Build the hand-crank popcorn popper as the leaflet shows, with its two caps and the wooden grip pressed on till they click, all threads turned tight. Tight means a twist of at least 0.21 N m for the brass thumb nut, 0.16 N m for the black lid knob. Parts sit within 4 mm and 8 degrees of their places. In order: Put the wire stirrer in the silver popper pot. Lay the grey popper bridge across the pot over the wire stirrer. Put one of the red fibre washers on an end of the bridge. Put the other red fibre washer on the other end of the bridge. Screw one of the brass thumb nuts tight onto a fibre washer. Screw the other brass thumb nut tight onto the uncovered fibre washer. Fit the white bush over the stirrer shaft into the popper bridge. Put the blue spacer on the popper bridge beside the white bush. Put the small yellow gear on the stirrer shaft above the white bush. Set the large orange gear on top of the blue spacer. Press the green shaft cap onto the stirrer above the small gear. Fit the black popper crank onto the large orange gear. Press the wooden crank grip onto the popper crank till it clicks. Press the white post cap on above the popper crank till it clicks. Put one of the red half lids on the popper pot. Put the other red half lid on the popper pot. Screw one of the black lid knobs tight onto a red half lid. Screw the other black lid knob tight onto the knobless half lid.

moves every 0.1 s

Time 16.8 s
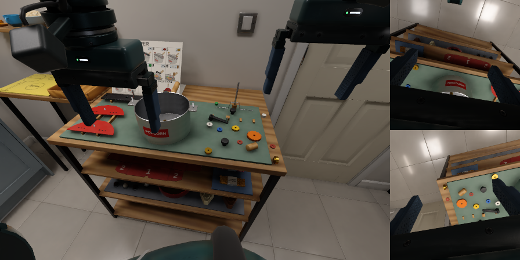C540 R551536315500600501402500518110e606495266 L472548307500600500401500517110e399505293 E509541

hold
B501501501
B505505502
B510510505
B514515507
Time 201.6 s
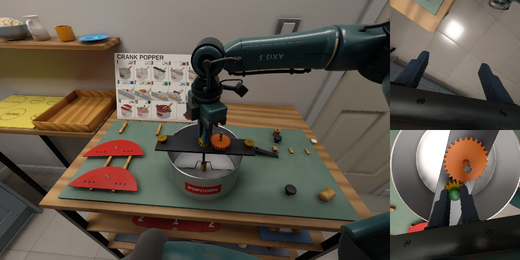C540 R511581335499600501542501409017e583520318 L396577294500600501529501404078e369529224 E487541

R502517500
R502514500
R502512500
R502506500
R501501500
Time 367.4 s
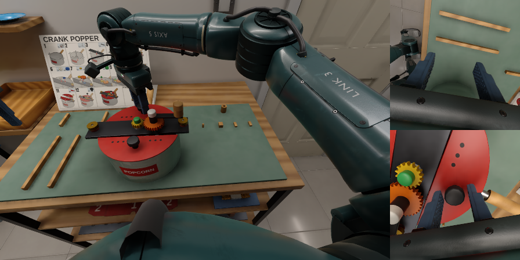C545 R464580352500600500434500575038e532526320 L393574317500600500494500600060e374518244 E487546

R500500500500500500462
hold
R500500500
hold
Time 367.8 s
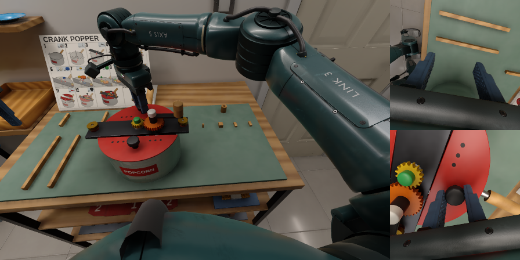C545 R464580352500600500434500575028e532526320 L393574317500600500494500600060e374518244 E487546

R500500500500504500500
R500500500500523500500
R500500500500543500500
R500500500500551500500
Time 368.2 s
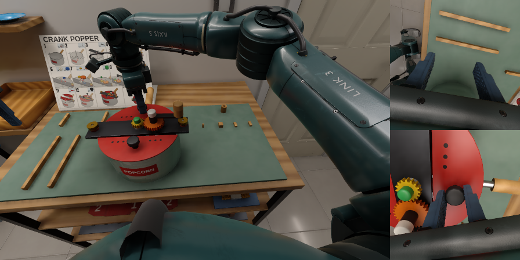C545 R464580352500600500473500596027e532526320 L393574317500600500494500600060e374518244 E487546

R500500500500552500500
R500500500500553499500
R500500500500554499500
R500500499500554500500
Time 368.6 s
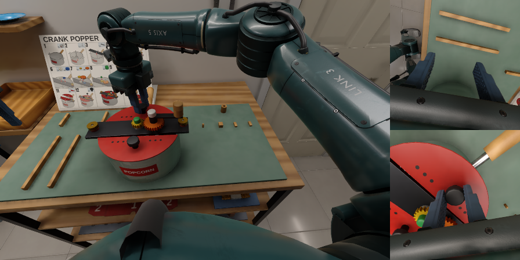C545 R464580352500600500551500586027e531524320 L393574317500600500494500600060e374518244 E487546

R500500499500553500500
R501500500500553499500e498492497
R500500500500553499500
R500500500500554499500
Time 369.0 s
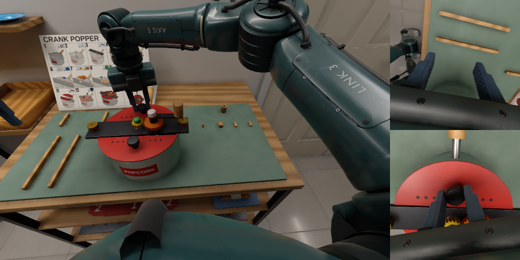C545 R464580352500600500595500533027e531521319 L393574317500600500494500600060e374518244 E487546

R500500500500553500500
R500500500500553500500
R501500500500550499500
R500500500500532499500
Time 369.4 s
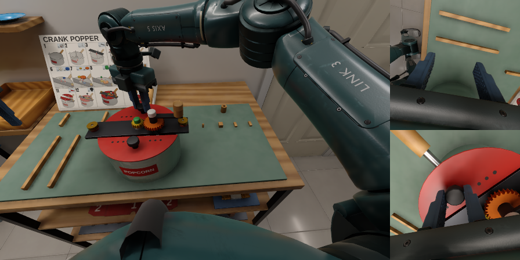C545 R464580352500600500588501452028e531519318 L393574317500600500494500600060e374518244 E487546

hold
hold
hold
R501500500500525500500
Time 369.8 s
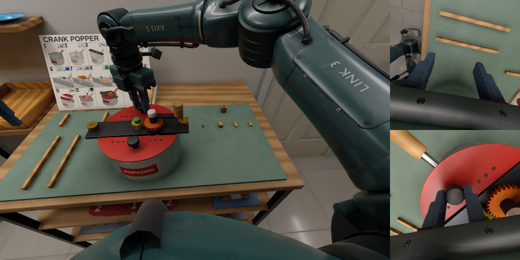C545 R464580352500600500584500446028e530519318 L393574317500600500494500600060e374518244 E487546

R501500500500544500500
R501500500500534500500
hold
R501500500499504499500
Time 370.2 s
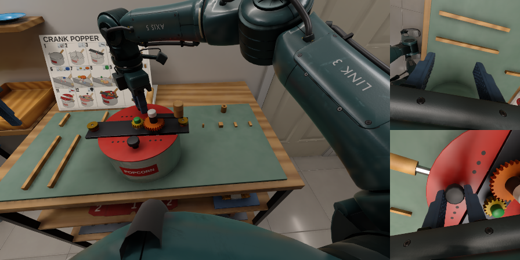C545 R464580352499600500559501419028e530518318 L393574317500600500494500600060e374518244 E487546

hold
hold
R502500500500502499513
hold
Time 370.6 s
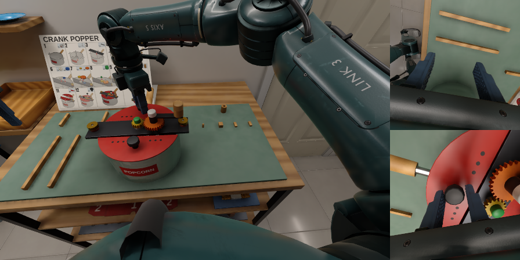C545 R464580352500600500558500419032e530518318 L393574317500600500494500600060e374518244 E487546

hold
hold
hold
hold
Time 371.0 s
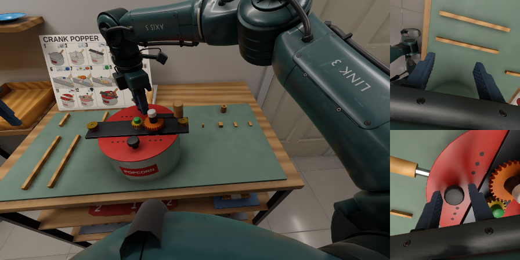C545 R464580352500600500557500418041e530518318 L393574317500600500494500600060e374518244 E487546

R500486500500500500519
R503472499
R513463496
R525461493
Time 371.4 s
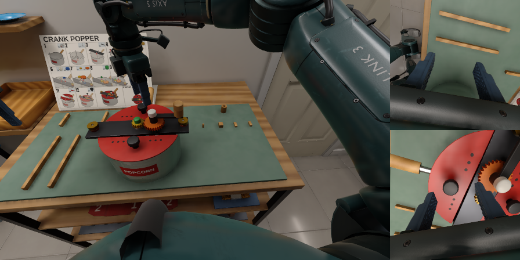C545 R468568351500600501557500418060e533513317 L393574317500600500494500600060e374518244 E487546

R536466490
R543475486e547474497
R548483485
R550488485
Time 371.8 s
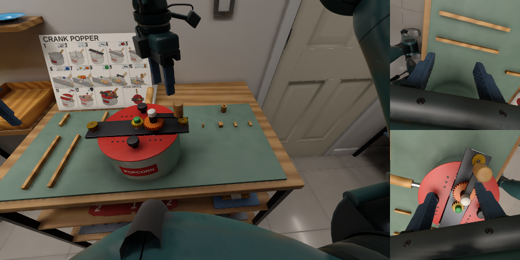C545 R488557344500600501557501418060e553501315 L393574317500600500494500600060e374518244 E487546

R551493485
R551497485
R551501484
R552505484
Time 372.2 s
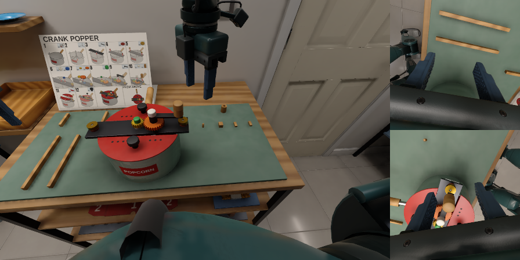C545 R510556337499600501557501418060e576499311 L393574317500600500494500600060e374518244 E487546

R551510485
R550514485
R547520486e544514483
R542526487e538517484
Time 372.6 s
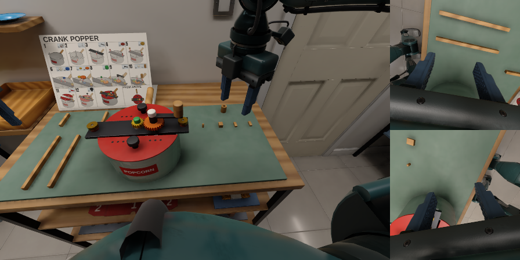C545 R531564330499600501557501418060e598504303 L393574317500600500494500600060e374518244 E487546

R530530490e527518490
R518529494e515515496
R507518498
R502506500
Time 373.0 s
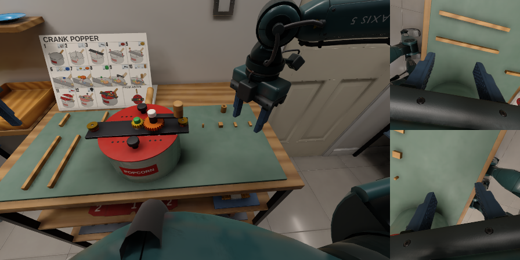C545 R537574327500600500557500418060e606510300 L393574317500600500494500600060e374518244 E487546

hold
hold
hold
hold
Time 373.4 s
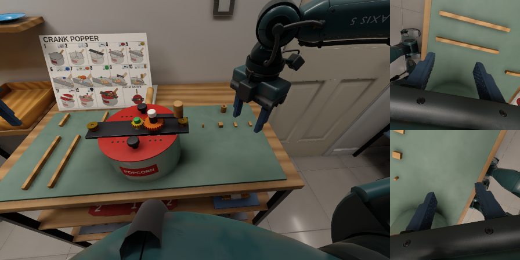C545 R537574328500600500557500418060e606510300 L393574317500600500494500600060e374518244 E487546

hold
hold
hold
